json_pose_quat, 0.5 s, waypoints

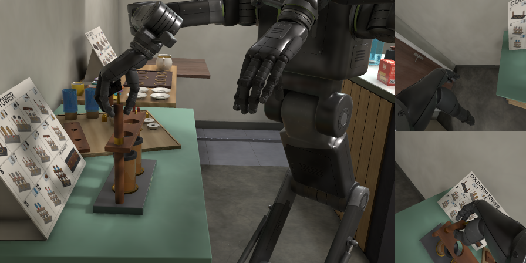R 567 -145 256, 0 -1 -100, 91 -41 0, 20, tips 14 29 124, 24 65 125, 6 63 124, -10 43 56, -22 42 51. L 512 201 344, 0 0 -100, -100 0 0, 96, tips 15 12 123, 21 -106 124, 4 -106 125, -13 -107 122, -28 -104 102. Base. Camera 1140 632 528, -70 -65 -31, -69 72 4
{"right": {"position": [0.567, -0.145, 0.256], "rotation": [0.001, 0.840, 0.542, -0.003], "gripper": 0.020, "thumb": [0.014, 0.029, 0.124], "index": [0.024, 0.065, 0.125], "middle": [0.006, 0.063, 0.124], "ring": [-0.010, 0.043, 0.056], "little": [-0.022, 0.042, 0.051]}, "left": {"position": [0.512, 0.201, 0.344], "rotation": [0.001, 0.707, -0.707, 0.001], "gripper": 0.096, "thumb": [0.015, 0.012, 0.123], "index": [0.021, -0.106, 0.124], "middle": [0.004, -0.106, 0.125], "ring": [-0.013, -0.107, 0.122], "little": [-0.028, -0.104, 0.102]}, "base": [0.000, 0.000, 0.000]}

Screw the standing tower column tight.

{"right": {"position": [0.567, -0.147, 0.256], "rotation": [-0.002, 0.495, 0.869, -0.001], "gripper": 0.025, "thumb": [0.014, 0.026, 0.124], "index": [0.024, 0.067, 0.125], "middle": [0.006, 0.067, 0.125], "ring": [-0.010, 0.042, 0.061], "little": [-0.022, 0.041, 0.055]}, "left": {"position": [0.512, 0.200, 0.344], "rotation": [0.000, 0.707, -0.707, 0.000]}}
